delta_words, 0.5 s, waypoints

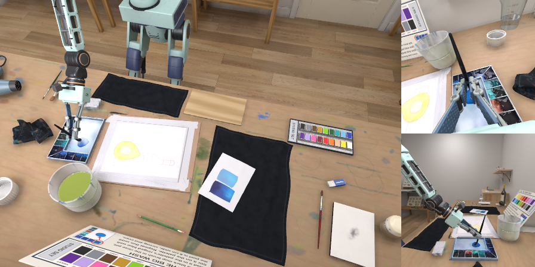R -502 862 567, -12 62 -78, -99 1 16, 8. Base. Camera 936, -1 84 55, 100 2 0

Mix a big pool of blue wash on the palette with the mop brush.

R right 14 near 26 tipaway 0 close 8 B500500500
